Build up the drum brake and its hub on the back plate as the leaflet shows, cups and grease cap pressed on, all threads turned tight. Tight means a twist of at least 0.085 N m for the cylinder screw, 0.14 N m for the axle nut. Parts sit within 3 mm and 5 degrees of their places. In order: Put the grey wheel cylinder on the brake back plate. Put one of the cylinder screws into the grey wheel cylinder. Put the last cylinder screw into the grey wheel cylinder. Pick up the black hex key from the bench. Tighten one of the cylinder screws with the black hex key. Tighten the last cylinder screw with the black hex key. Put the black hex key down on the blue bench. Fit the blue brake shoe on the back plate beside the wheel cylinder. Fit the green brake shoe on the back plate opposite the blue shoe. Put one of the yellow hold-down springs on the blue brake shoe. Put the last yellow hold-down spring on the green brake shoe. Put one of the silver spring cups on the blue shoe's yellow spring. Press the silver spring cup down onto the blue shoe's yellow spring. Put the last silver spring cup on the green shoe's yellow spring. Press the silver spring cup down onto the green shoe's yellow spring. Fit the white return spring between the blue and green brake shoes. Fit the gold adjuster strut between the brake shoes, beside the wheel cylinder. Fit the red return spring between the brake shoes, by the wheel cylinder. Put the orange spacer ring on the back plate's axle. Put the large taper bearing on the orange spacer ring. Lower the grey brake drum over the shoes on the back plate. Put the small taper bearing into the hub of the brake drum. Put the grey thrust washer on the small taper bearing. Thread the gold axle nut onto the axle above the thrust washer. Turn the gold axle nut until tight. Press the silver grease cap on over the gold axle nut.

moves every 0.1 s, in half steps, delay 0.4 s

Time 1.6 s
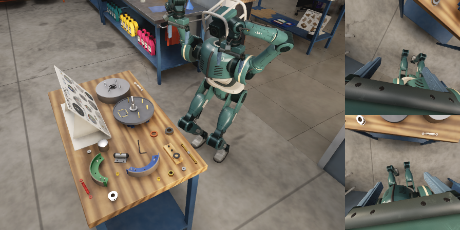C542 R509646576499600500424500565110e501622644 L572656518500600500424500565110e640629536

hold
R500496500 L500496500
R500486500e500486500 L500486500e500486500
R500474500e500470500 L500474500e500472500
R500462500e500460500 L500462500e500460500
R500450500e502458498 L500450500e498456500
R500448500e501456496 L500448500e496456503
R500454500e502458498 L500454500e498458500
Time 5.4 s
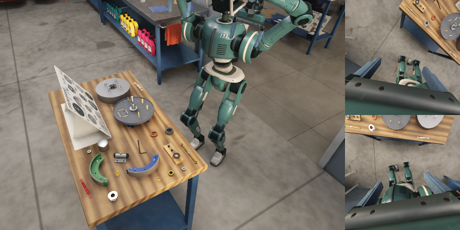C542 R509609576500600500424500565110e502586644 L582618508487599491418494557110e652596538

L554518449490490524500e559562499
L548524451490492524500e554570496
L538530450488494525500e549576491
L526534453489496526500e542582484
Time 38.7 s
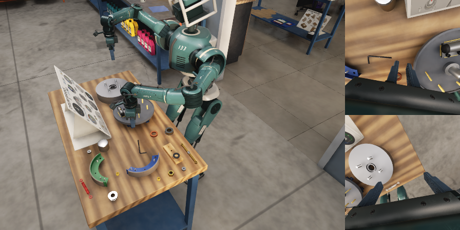C542 R404687608500600500480500598110e438640674 L451716474500600500500500600021e522651450

L513512471498574500500
L511514472500574500500
L511518470500574500500e515506495
L509522474500564502500e512504498
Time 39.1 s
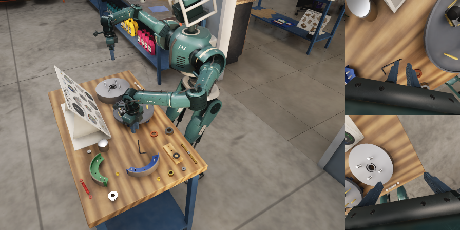C542 R404687608500600500480500598110e438640674 L454718466500600500553500585021e526652449

L507522482500550502500
L504516491500530500500
L501504496500514500500
hold
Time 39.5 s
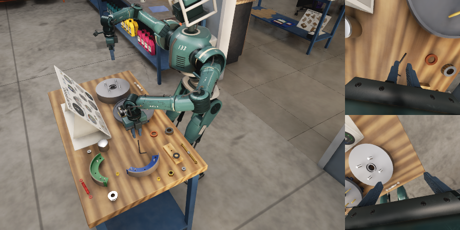C542 R404686608500600500480500598110e438639674 L457722459500600500589500545021e530655448

hold
hold
hold
L500524502
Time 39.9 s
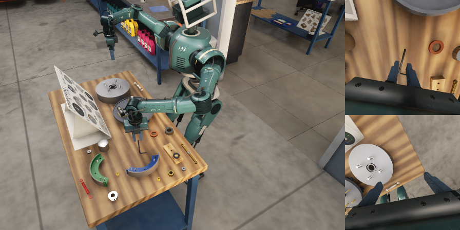C542 R404686608500600500480500598110e438641674 L458725457500600500598500521021e531656447

L500546502
L500554502
L500542500
L500524500498500500500
L500508500
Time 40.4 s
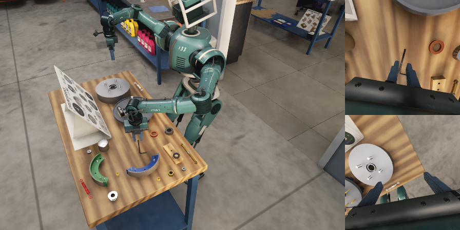C542 R404687608500600500480500598110e438641674 L458727457500600500598500521021e531656447

hold
hold
L500500500500500500479
hold
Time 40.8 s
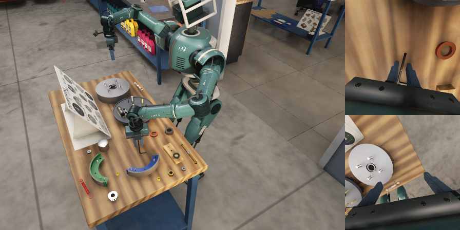C542 R404687608500600500480500598110e438641674 L458736457500600500598500521021e530660448

hold
hold
hold
hold
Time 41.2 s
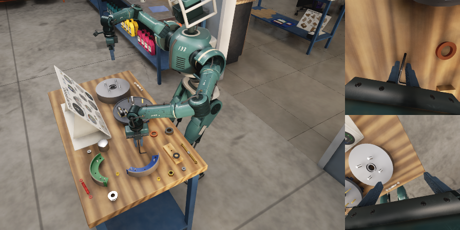C542 R404687608500600500480500598110e438641674 L458736457500600499598500521013e530660448

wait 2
L498478509504482501500
R501500496500500500494 L498454521509462502500
R512496477495498497500e498496498 L496442535513440504500e511478496
R522492453489494494485e492488487 L495448548519422503500e511480496
R532488429482492491500e485480476 L493454550524408500500e514486497
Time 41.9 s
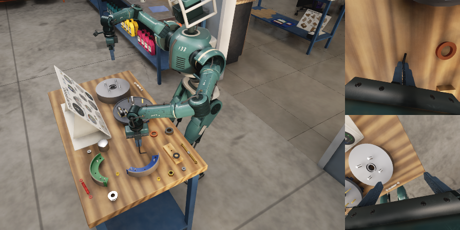C542 R404687608500600500480500598110e438641674 L458736457500600499598500521005e530660448

R541486413480490489487 L492460546528400497500e514490497
R545484404477490488500 L493460548531396494500
R545482402475490488487e479478463 L493458552533396490500
R545482402474490489500e481474463 L492452556536396485500
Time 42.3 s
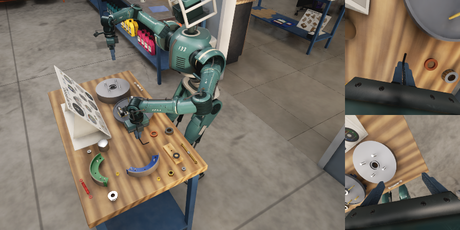C542 R406686603502600496478504597095e437639672 L457725464496600508580499559005e532656447

R545482402474490489488 L493452560539398481500
R545482402474490489500 L493452564540400476500
R545482400474490491487 L491448565542400474500
R545480400472490491500 L491448565545402469500
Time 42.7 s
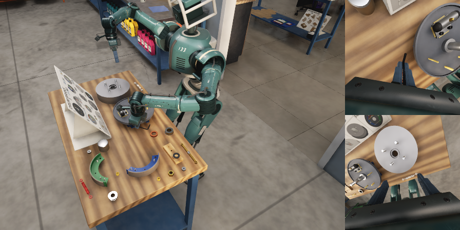C542 R416682583511598481472522594073e433635665 L455716475487596523518479596005e536654446

R545480402472492491487e481492451 L491448563548406465500e504482501
R545480400472492491500e482490448 L491448565550408462500e502478502
R545480402472492493488 L491448565551412458500e502478502
R544480405472492493500 L493448562553416456500
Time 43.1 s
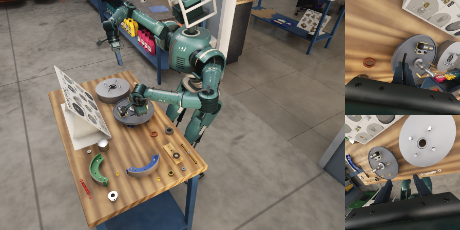C542 R426679562521591465467540585052e428631655 L453705488478590538445457572005e538652446

R541482411475492494494 L492450558551422456500
R531484427479494496500 L495460550544436461500
R523488447483496497500 L496472535533456472500
R511494472 L497484519518476485500
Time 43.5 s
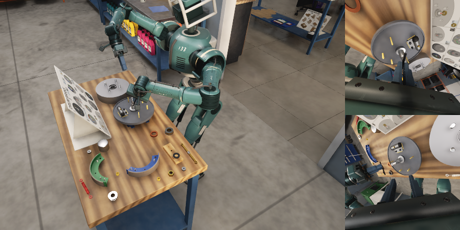C542 R436675541529581450465558574030e424630644 L452694502471580552407464503005e538648447

hold
hold
hold
hold
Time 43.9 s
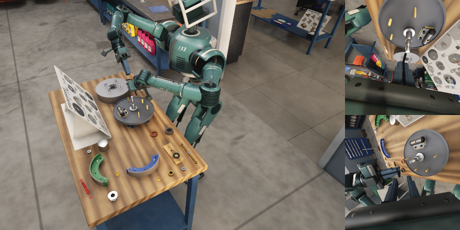C542 R443671526535572440464570562024e421631634 L450686512465571561412497453005e538645447

hold
R509508492500500498500
R516516485
R516524479500498500500e498496478 L500500500502500500500
R516526477
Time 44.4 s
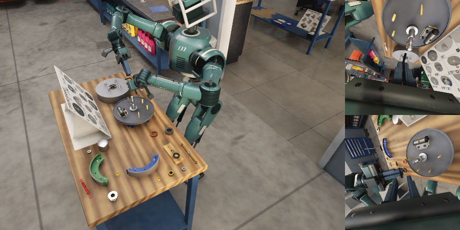C542 R443671525535571439464570561024e421631633 L450685513464571561414500449005e538645447

R512524479
R509520484
R506512491 L500500500
hold
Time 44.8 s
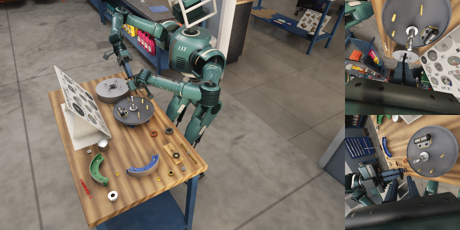C542 R446674522536571439465571561024e420631630 L450685513464570561414500449005e538645447

R500500500
R500498500500500500476
hold
R500500500
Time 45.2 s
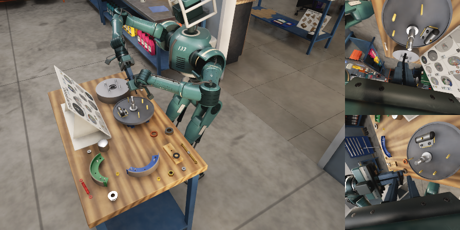C542 R448678518536571439464571561024e420632626 L450685513464570562414500449005e538645447

hold
hold
hold
hold
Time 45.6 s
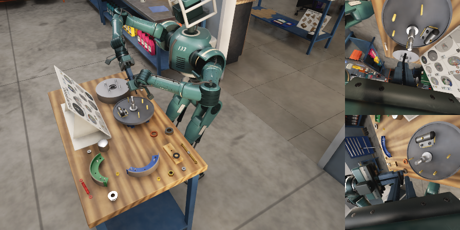C542 R448678518536571439464571561010e420632626 L450685513464570562414500449005e538645447

hold
L500500500500500500518
hold
hold
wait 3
